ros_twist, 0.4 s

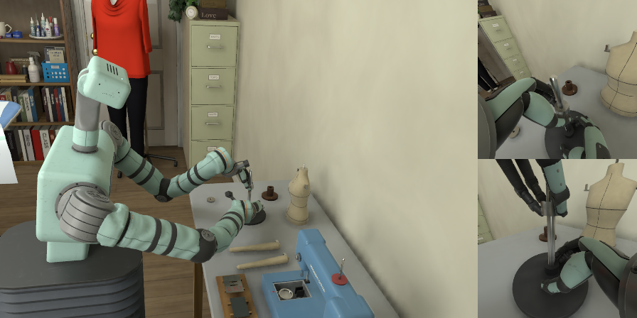R 585 187 28, -11 71 -70, 96 27 12, 48, tips 12 8 104, 18 69 105, 3 69 105. L 584 195 131, 51 -16 -84, -30 -95 -1, 26, tips 13 -20 105, 18 -60 105, 4 -57 106. Base. Camera 231 -1056 860, 21 88 -43, 98 -21 6

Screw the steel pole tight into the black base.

right_twist: {linear: {x: 0.000, y: 0.000, z: 0.000}, angular: {x: 0.00, y: 0.00, z: 0.00}}
right_gripper: {position: 0.048}
right_thumb: {thumb_x: 0.001, thumb_y: 0.006, thumb_z: 0.000}
right_index: {index_x: 0.000, index_y: 0.000, index_z: 0.000}
right_middle: {middle_x: 0.000, middle_y: 0.000, middle_z: 0.000}
left_twist: {linear: {x: 0.002, y: 0.001, z: -0.001}, angular: {x: 0.00, y: 0.00, z: -0.18}}
left_gripper: {position: 0.004}
left_thumb: {thumb_x: 0.006, thumb_y: -0.063, thumb_z: -0.021}
left_index: {index_x: -0.002, index_y: 0.040, index_z: -0.011}
left_middle: {middle_x: 0.000, middle_y: 0.016, middle_z: -0.007}
cmd_vel: {linear: {x: 0.000, y: 0.000}, angular: {z: 0.000}}
